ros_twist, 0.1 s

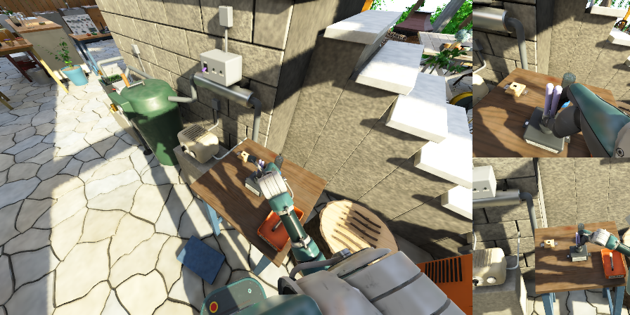R 483 -260 106, 45 22 -87, 47 -88 2, 8, tips 16 35 124, 23 58 125, 6 58 124, -10 43 56, -22 42 51. Base. Camera 123 -26 689, 63 -21 -75, -32 -95 0

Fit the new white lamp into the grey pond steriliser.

twist: {linear: {x: 0.006, y: -0.003, z: 0.035}, angular: {x: 0.00, y: 0.00, z: 0.00}}
gripper: {position: 0.000}
thumb: {thumb_x: 0.000, thumb_y: 0.000, thumb_z: 0.000}
index: {index_x: 0.000, index_y: 0.000, index_z: 0.000}
middle: {middle_x: 0.000, middle_y: 0.000, middle_z: 0.000}
ring: {ring_x: 0.000, ring_y: 0.000, ring_z: 0.000}
little: {little_x: 0.000, little_y: 0.000, little_z: 0.000}
cmd_vel: {linear: {x: 0.000, y: 0.000}, angular: {z: 0.00}}
